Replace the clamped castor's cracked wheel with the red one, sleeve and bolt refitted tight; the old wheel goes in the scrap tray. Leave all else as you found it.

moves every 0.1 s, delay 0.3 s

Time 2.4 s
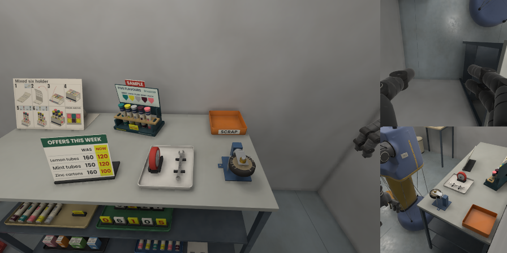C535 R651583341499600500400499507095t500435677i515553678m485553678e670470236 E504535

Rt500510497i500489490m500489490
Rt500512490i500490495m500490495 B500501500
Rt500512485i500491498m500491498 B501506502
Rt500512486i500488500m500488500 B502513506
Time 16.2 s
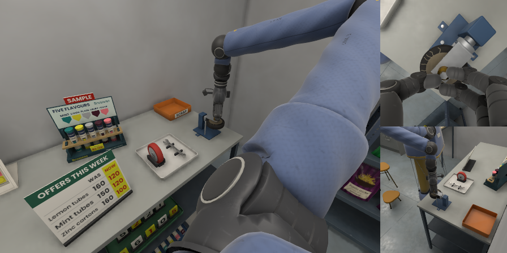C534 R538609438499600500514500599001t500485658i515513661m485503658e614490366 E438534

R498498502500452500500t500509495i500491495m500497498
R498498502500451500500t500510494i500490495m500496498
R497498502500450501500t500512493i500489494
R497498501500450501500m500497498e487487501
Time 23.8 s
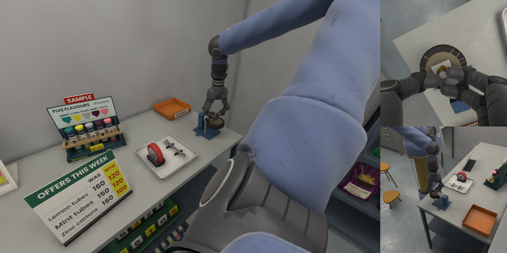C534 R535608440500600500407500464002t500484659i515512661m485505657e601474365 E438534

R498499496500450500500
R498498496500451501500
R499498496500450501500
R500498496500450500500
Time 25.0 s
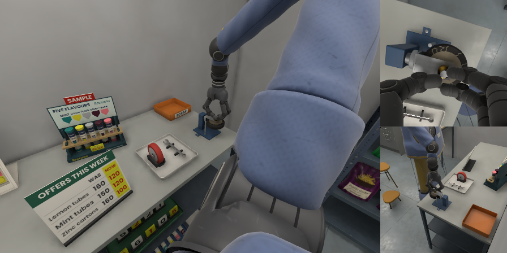C534 R535608437500600500587500450001t500486658i515514661m485505657e582453359 E438534

R502499500500466500500t500501499i500497499
R501499500500485500500t500499500i500501500m500501500e506506505
R500499500500507501500t500498500i500502500m500502500e524516506
R500499498500524501500t500496500i500503500m500504500
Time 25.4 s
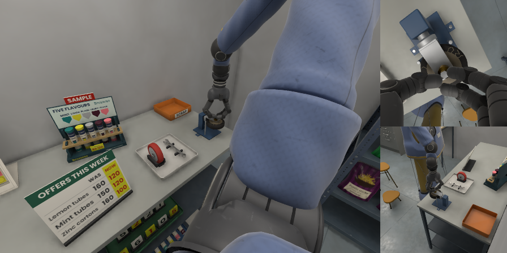C534 R536608437500600500598500522001t500486658i515514661m485505657e573448358 E438534

R499498498500532500500t500495500i500505500m500506500
R497498498500537499500i500502499m500509501
R496498498500543499500m500508502
R497498499500548500500m500506502
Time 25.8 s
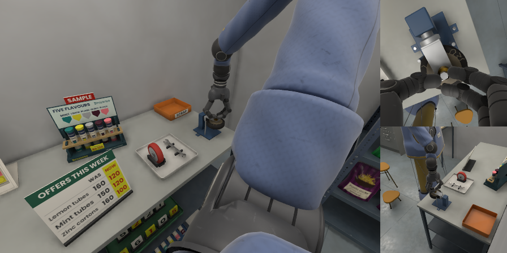C534 R536608437499600500598501518005t500484658i515516661m485507657e579451358 E438534

R498499500501550500500t500500501
R498499500501551500500
R497498501500551500500m500501501
R498498502500550500500
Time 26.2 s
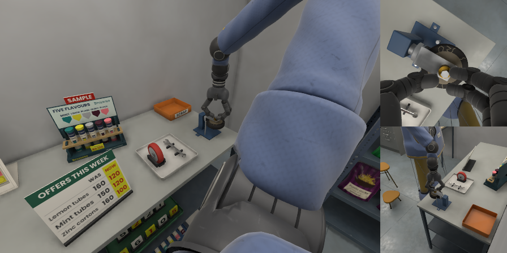C534 R535608437500600500590500457014t500481658i515518660m485516659e586456359 E438534

R499499502500550499500
R499499501500550500500
R499498501500550500500
R500498501500551500500
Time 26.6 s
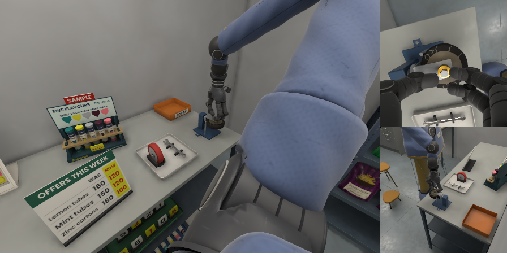C534 R534608438499600500535500406015t500481659i515518660m485517660e593463361 E438534

R501499502500551499500
R502499502500550499500
R502499502501550500500
R503499500501548500500
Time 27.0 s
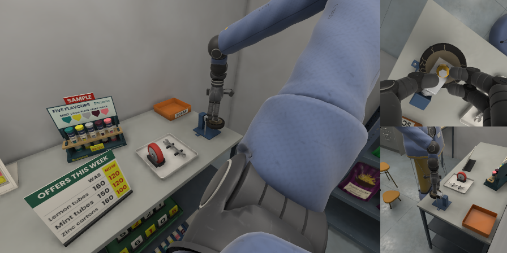C534 R534608439499600500461500408015t500481659i515518660m485518660e600471364 E438534

R503498499500545500500
R503498500500544500500e502507504
R503499499500546500500
R503498499500548500500e504510504
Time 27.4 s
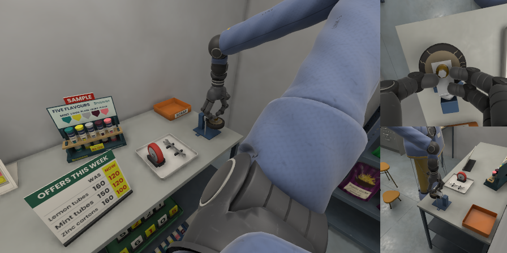C534 R535609440499600500409500459015t500481659i515518660m485518660e605478365 E438534

R503498498500549500500
R503499497500549499500
R502499497500549500500
R502498497500548500500
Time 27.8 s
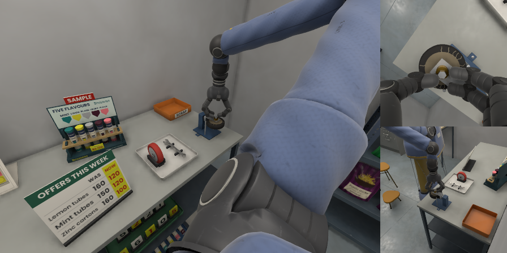C534 R536608440499600500403499526015t500481659i515518660m485518660e608481365 E438534

R502498496500548500500t500503500i500497500m500497500
R501498496501548499500t500505500i500495500m500495500
R501499496500548499500t500505500i500495500m500495500
R500499496500539500500t500499500i500495500m500495500
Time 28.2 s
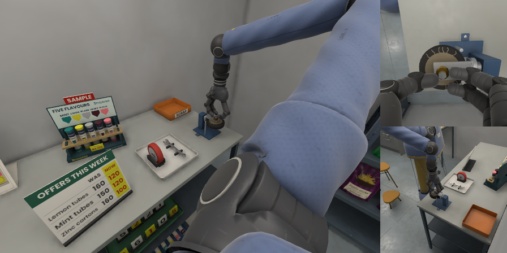C534 R537608439499600500446500584015t500481659i515518660m485518660e612487366 E438534

R500499498500520500500i500495500m500495500
R500499499500506500500i500499500m500495500
Rt500501499i500499499m500500499
Rt500504498i500498498m500499499
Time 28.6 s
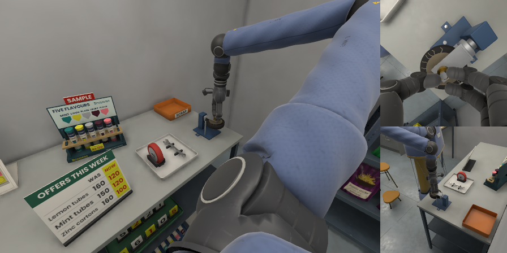C534 R537608438500600500510500599006t500484659i515513660m485512660e615492366 E438534

Rt500506497i500496498m500498498
R501498498500497500500m500498499
R500498500500482500500t500502499i500498499m500501500
R500498501500464500500i500497498m500501500
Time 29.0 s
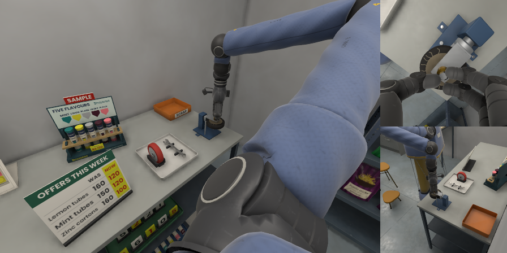C534 R537608438500600500516500599004t500484658i515512660m485509659e615492367 E438534

R500498502500454500500t500503499
R500498502500451500500t500504498i500497498m500499499
R499498502500451500500
R498498503500450501500t500505497i500496498m500498499
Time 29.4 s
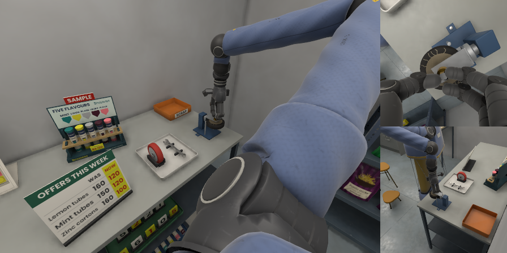C534 R537608439500600500480500598003t500484658i515511660m485509659e614491367 E438534

R498498503500450501500e489487501
R497498502500449500500
R497498502500449500500
R496498502500449501500t500507497i500495498m500498500
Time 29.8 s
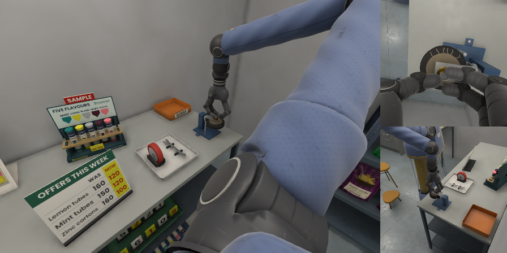C534 R537608440500600499420500559003t500484658i515511660m485508658e610485366 E438534

R496498501500450501500
R496498500501450501500
R495499500501449501500
R495499499500449500500e484485501
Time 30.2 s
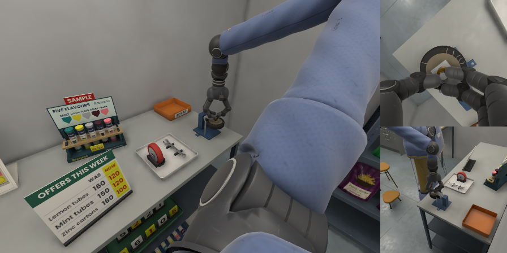C534 R536608440500600499401500489002t500484658i515511660m485506658e605479366 E438534

R495499498500449500500e482484501
R495499498500449500500
R495499497500449501500
R496499497500449501500
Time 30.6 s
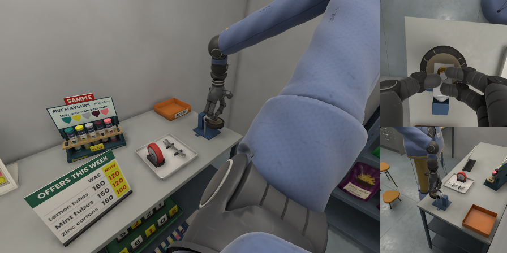C534 R535608439500600500435500424001t500485659i515511660m485505658e600472364 E438534

R496499496500449500500
R497499495500449500500
R497499495500449500500
R498499495500449500500
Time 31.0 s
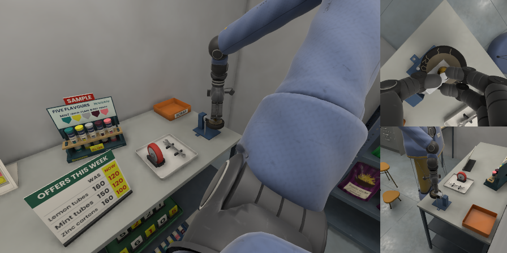C534 R535608438500600500504500400001t500485659i515512661m485505658e594465362 E438534

R499499495500449500500e480487499
R500499495499449501500e480487499
R500499495499449501500
R501499496500449500500
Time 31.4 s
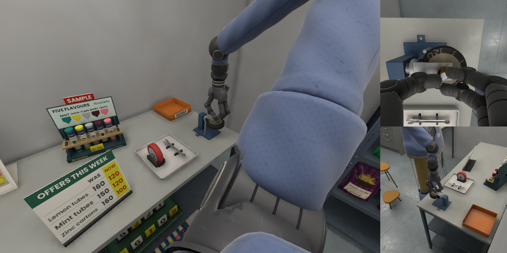C534 R535608437500600500571500430001t500486658i515512661m485505658e587458360 E438534

R502499496500449500500
R503499497500453500500t500503498i500495498
R502499497500469501500t500501499i500498499e495499503
Rt500499500i500501500m500501500e511509505
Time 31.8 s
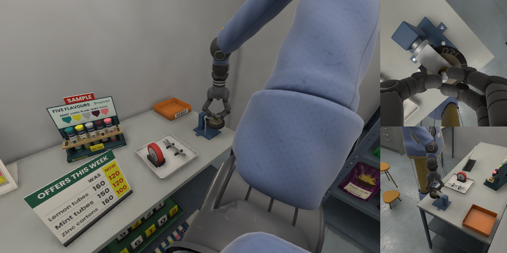C534 R536608437500600500600500497000t500486658i515513661m485505658e579451358 E438534

R501499497500510500500t500497500i500502500m500503500e522517507
R500499497500526500500t500496500i500504500m500504500
R498498498500532500500t500494500i500505499m500508500
R496498498500537500500t500497500i500503499m500509501
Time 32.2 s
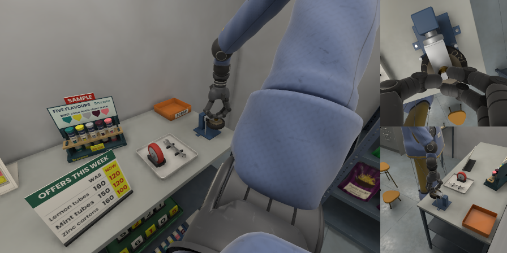C534 R537608437500600500595500531002t500486658i515514661m485506658e577449358 E438534

R496498499500543500500m500508502
R497499499500547500500
R498499500500549500500
R498499500500550499500
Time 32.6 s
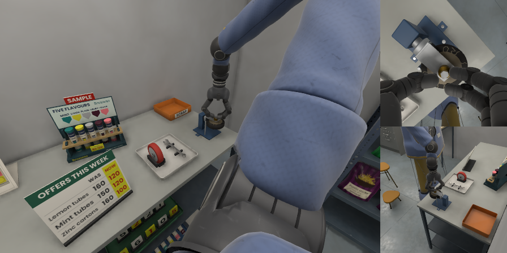C534 R536608436500600500598500480013t500481658i515518660m485514658e584455359 E438534

R498498501500550499500
R498498501501551500500
R498499501501551500500
R499498502500550500500
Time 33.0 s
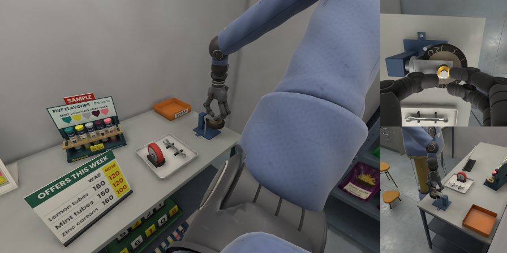C534 R534608437500600500559500419015t500481658i515518660m485517659e592462361 E438534

R500499502500550500500
R501499502500550500500
R501499502500550499500
R502498502500550499500
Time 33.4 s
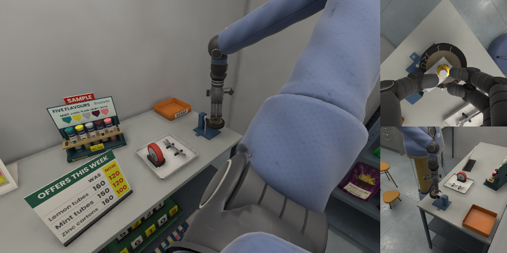C534 R534608438499600500487500401015t500481658i515518660m485517659e598469363 E438534

R502498501500551500500
R503499500500548500500
R503498500500545500500e501506504
R502498499500544500500
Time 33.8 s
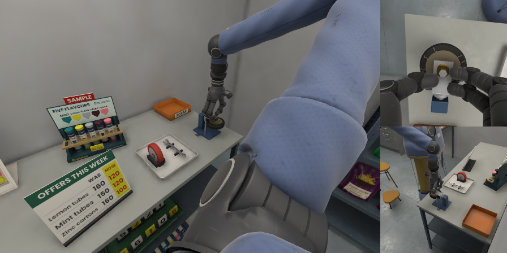C534 R534608440500600500422500437015t500481658i515518660m485517659e603476365 E438534

R502498499501546499500
R503499499500548499500
R504499498500549500500
R504499498500549500500
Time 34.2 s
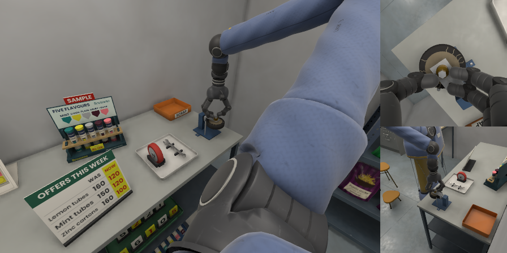C534 R535608440499600500400499501015t500481658i515518660m485517660e606480366 E438534

R503498497501549500500
R502498496501548500500
R501498496500548500500t500505501i500496500m500497501
R501499496500548500500t500506501i500495500m500496501
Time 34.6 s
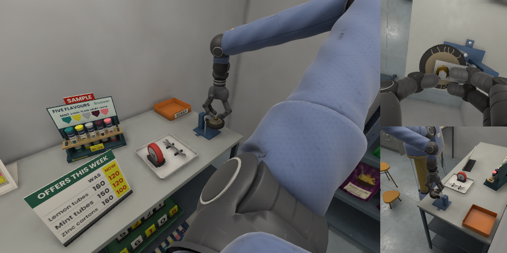C534 R537608440500600500427500568015t500481658i515518660m485517660e611486366 E438534

R501499496500549500500t500506500i500495500m500495500
R500498496500538500500t500500499i500495500m500495500
R500499498500518499500i500495500m500495500
Ri500500499m500495500
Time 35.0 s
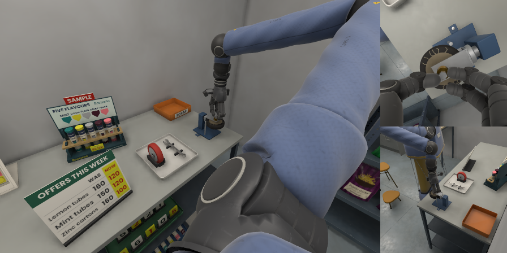C534 R538608439499600500490500600008t500484660i515515660m485514660e615492366 E438534

R500499499500500500500t500502499i500499499m500500499
Rt500504498i500497498m500499498
R500498499500489500500i500498499m500500499
R500498501500470500500i500497499e493492501
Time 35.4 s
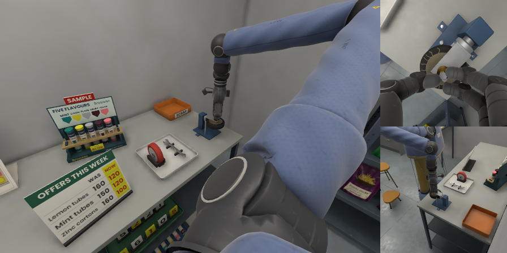C534 R538608438500600500516500599005t500484658i515512660m485509660e616494367 E438534

R500498502500457500500
R499498502500452500500t500504498i500497499m500499500
R499498502500451500500t500505497i500496498
R498498502500451500500t500506497m500498499
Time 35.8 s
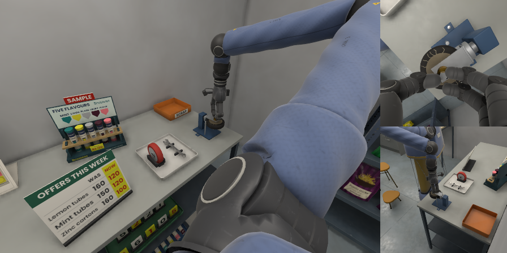C534 R537608439500600500487500599004t500484659i515512660m485509659e615492367 E438534

R498498502500450501500i500495498
R497498502500450501500t500507497m500498499
R497498502500450500500i500495497
R496499502500450500500
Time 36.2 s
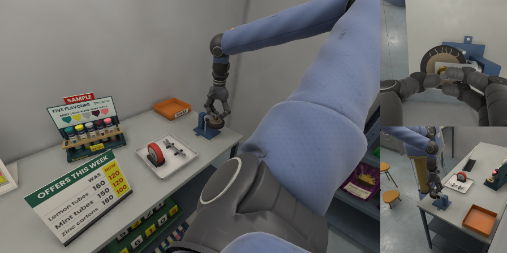C534 R537608439500600500424500565003t500484659i515512660m485508659e611486366 E438534

R495499501500449500500t500507496
R495499500500449501500e486485501
R495499500500450501500
R495499499500450500500
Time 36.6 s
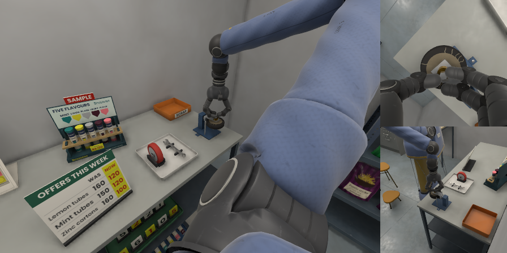C534 R536608440500600500400500497002t500484659i515512660m485506658e607481366 E438534

R495498498500449500500
R495498497500449501500
R495498497500449501500
R496498496500449500500
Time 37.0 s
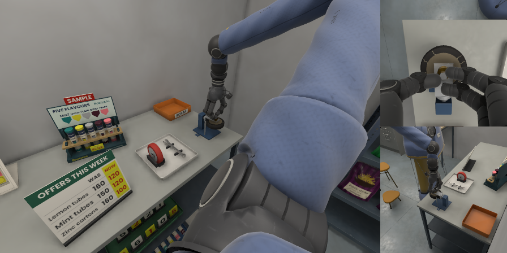C534 R535608439500600500429500429002t500485659i515512660m485506658e601474365 E438534

R496498496500450500500
R497498496500450500500
R498498495500449501500e483486498
R499499495500449501500
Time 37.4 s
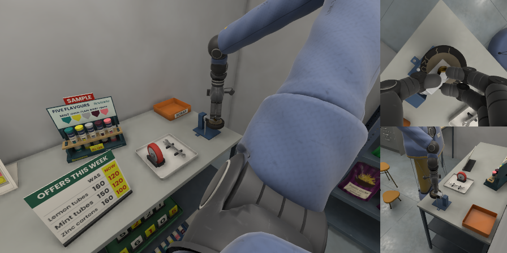C534 R534608438500600500497500400002t500485659i515512660m485506658e596467362 E438534

R501499496500449500500t500506497i500491496m500499500
R503499497500450500500
R503499498500450500500
R503499499500450500500
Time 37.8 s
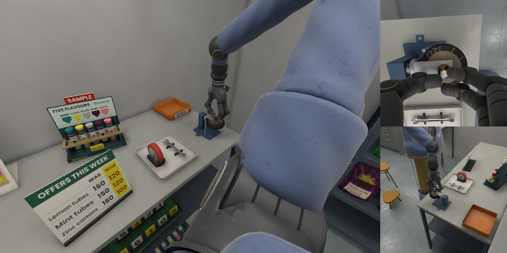C534 R534608437500600500566500425002t500486658i515514661m485506658e590460360 E438534

R503499500500450500500
R503499501499451501500t500504498i500491496
R503499501499463501500t500502499i500496498
R501499500500480500500t500499500i500501500e500503504
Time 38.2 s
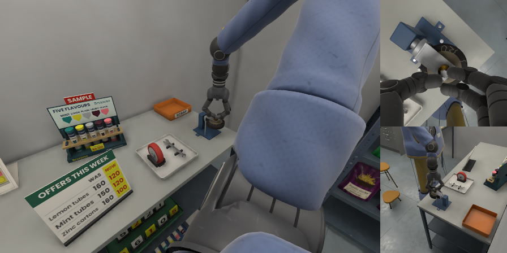C534 R536608436500600500600500491001t500487658i515514661m485505658e582453359 E438534

R500499499501502500500t500498500i500502500m500502500e518514506
R499499499501521500500t500497500i500503500m500504500e523518507
R499498498500531500500t500495500i500505500m500506500
R498497498500535500500i500503499m500509501
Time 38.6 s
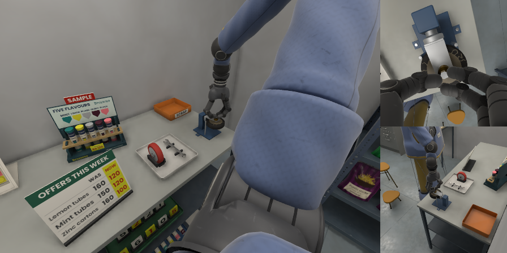C534 R537608437500600500594500534002t500486658i515515661m485505658e578450358 E438534

R497498498500541500500i500501499m500508502
R497499498500546500500m500506502
R497499500500549500500
R497499501500550500500
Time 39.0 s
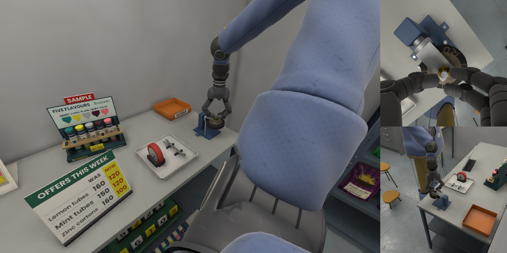C534 R536608437499600500599501487012t500481658i515519661m485513658e586456358 E438534

R498498501500550499500m500501500
R498498501500550499500i500499500
R498498501501550500500
R499499501501550500500
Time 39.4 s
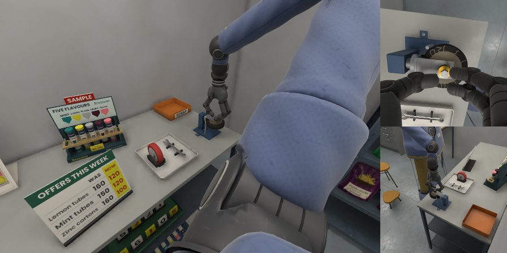C534 R534608437499600500565500424015t500481658i515518660m485517660e593462361 E438534

R500499501500551500500
R500499502500551500500
R501499502500550500500
R502498502500550499500
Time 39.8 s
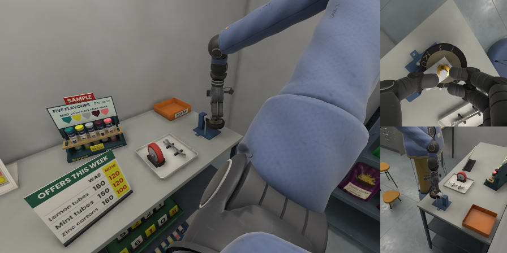C534 R534608438499600500495500400015t500481658i515518660m485517660e599470363 E438534

R502498501500550499500
R502499500500549500500e505513506
R503499500500547500500e501506504
R503498500500544500500
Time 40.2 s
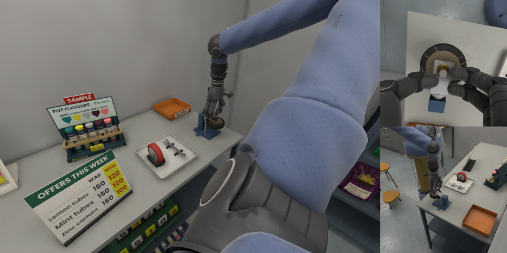C534 R534608440500600500428500431015t500481658i515518660m485517660e604477365 E438534

R502498500501545500500
R503499499501548500500
R504499498500549500500
R503498497500549500500
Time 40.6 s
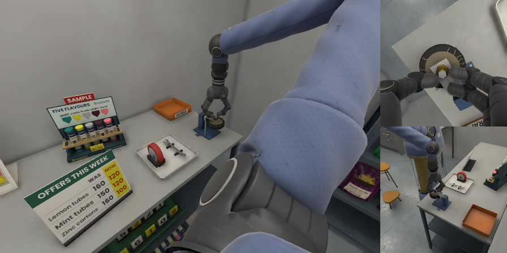C534 R535608440499600500400499494015t500481658i515518660m485517660e607480366 E438534

R502498497500549500500
R502498497500548500500
R502498497500548499500
R502498496500548499500t500505500i500495500m500495500
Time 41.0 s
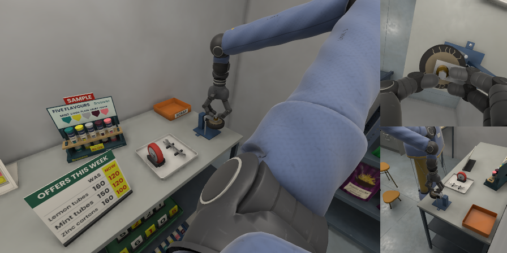C534 R537608440499600500422499562015t500481658i515518660m485517660e611487366 E438534

R501499496500548500500
R500499496500544500500i500495500m500495500
R500499497500526500500t500499500i500495500m500495500
R500499498500509500500i500498500m500495500
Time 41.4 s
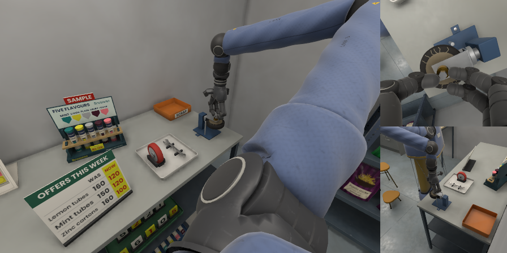C534 R538608439500600500483500599010t500483659i515515660m485515660e614492367 E438534

Ri500500499m500495500
Rt500502499i500498499m500500499
R500498499501495500500t500505498i500496498m500500499
R500498500500477500500t500507497i500494497m500499498
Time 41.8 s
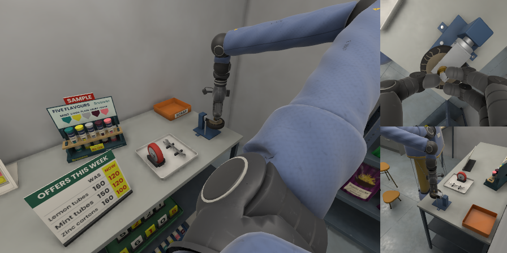C534 R537608438499600500516501599006t500483659i515512661m485509660e616495367 E438534

R500498501500460500500
R500498502500452500500
R499498503500451500500t500505497
R499498503500451500500m500499500
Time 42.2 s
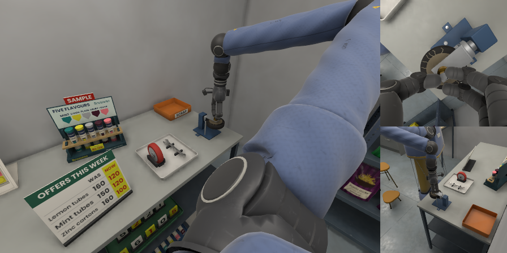C534 R537608438500600500493500600003t500485658i515511660m485508659e616494367 E438534

R498498503500451500500t500506497i500494498m500498500
R498498503500451501500e489487501
R497498502500451501500
R497499502500450500500
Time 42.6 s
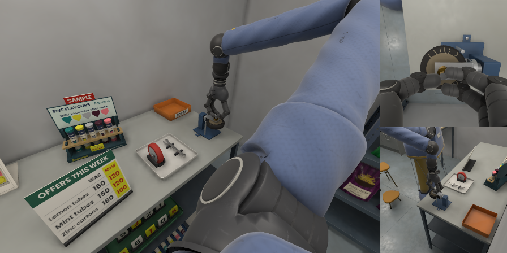C534 R537608439500600500429500570002t500484658i515511660m485507658e612489367 E438534

R496499502500450500500
R496499501500450501500
R495499501500449501500
R495499500500448500500
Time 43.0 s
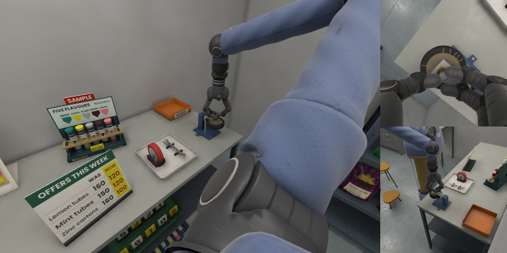C534 R536608440500600499400500504002t500484659i515511661m485506658e608483367 E438534

R495499499500448500500
R495499499500449501500
R495499498500449501500e486485498
R495499497500448501500
